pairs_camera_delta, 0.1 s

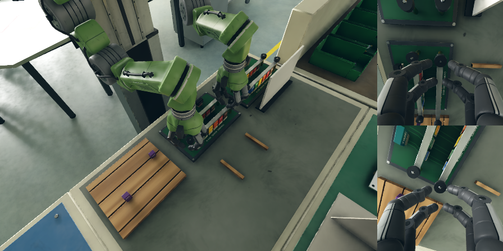R -1 49 616, 7 57 82, 96 18 -21, 26, tips 18 -21 146, 18 21 147, -18 12 144, -18 -11 144. L 140 -86 699, 7 56 82, 73 53 -43, 27, tips 18 21 147, 18 -22 147, -18 -12 144, -18 12 143. Base. Camera 1492, -7 -57 -82

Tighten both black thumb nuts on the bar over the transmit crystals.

R: position x=+8 y=+0 z=+0 rotation rx=-2.1 ry=-16.8 rz=-24.3 grip=+3 thumb thumb_x=+0 thumb_y=-1 thumb_z=+0 index index_x=+0 index_y=+2 index_z=+0 middle middle_x=+0 middle_y=+10 middle_z=+3 ring ring_x=+0 ring_y=-10 ring_z=+3 | L: position x=+9 y=+3 z=-4 rotation rx=-2.0 ry=-16.6 rz=-24.0 grip=+3 thumb thumb_x=+1 thumb_y=+2 thumb_z=+0 index index_x=+0 index_y=-1 index_z=+0 middle middle_x=+0 middle_y=-10 middle_z=+3 ring ring_x=+0 ring_y=+10 ring_z=+3 | base forward=+0 left=+0 turn_left=+0.0
